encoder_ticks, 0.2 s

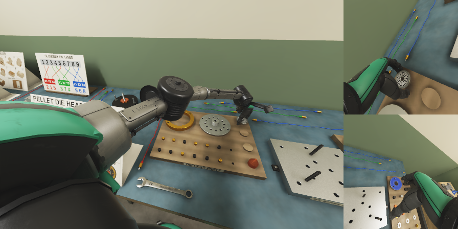R joints 112 43 -102 67 81 -66 36, 662 -299 300, 1 0 -100, 99 -17 1, 96, tips 15 -12 123, 21 106 124, 4 106 125, -13 107 122, -28 104 102. L joints 85 8 -106 38 79 -39 31, 705 74 43, 2 0 -100, -98 17 -1, 62, tips 15 -8 124, 24 -85 126, 6 -85 126, -10 -40 66, -21 -39 60. Torso joints 332. Base. Head 38 39. Camera 88 53 518, 58 48 -65, 62 -79 -3
3325,2537,887,2811,2973,1300,2462,96,15,-12,123,21,106,124,4,106,125,-13,107,122,-28,104,102,3011,2143,842,2478,2952,1607,2398,62,15,-8,124,24,-85,126,6,-85,126,-10,-40,66,-21,-39,60,332,0,0,2048,2481,2488

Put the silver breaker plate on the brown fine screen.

3326,2537,888,2812,2973,1300,2462,96,15,-12,123,21,106,124,4,106,125,-13,107,122,-28,104,102,3007,2142,841,2477,2949,1611,2400,54,15,-13,124,24,-81,126,7,-80,126,-10,-40,66,-21,-39,60,332,0,0,2048,2481,2488
